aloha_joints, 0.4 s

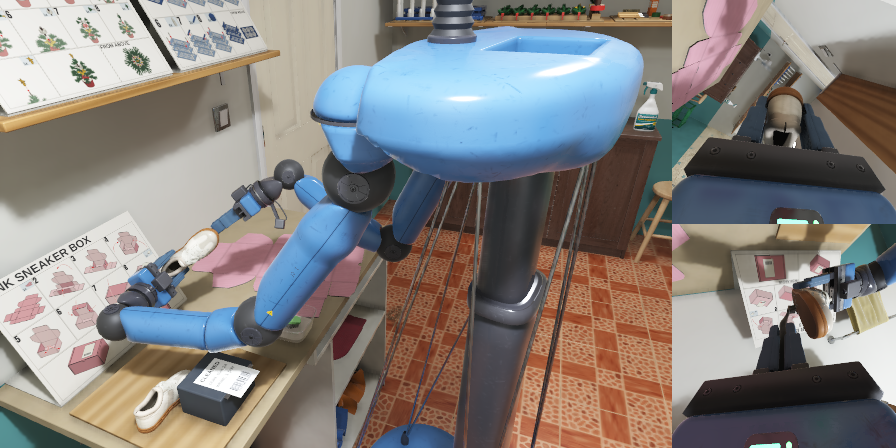R joints -28 17 115 15 -76 -1, 570 104 271, 60 59 -54, -61 77 18, 9. L joints 24 27 63 92 -95 -149, 621 213 202, 32 -95 3, 49 20 85, 45. Torso joints 677. Base. Camera -282 793 807, 51 -73 -46, -83 -56 -3
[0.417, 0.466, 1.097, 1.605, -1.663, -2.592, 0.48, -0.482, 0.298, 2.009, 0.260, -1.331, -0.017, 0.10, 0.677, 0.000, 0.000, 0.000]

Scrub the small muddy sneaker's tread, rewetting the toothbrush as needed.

[0.415, 0.463, 1.103, 1.605, -1.661, -2.589, 0.38, -0.498, 0.268, 2.141, 0.210, -1.431, 0.027, 0.00, 0.677, 0.000, 0.000, 0.000]
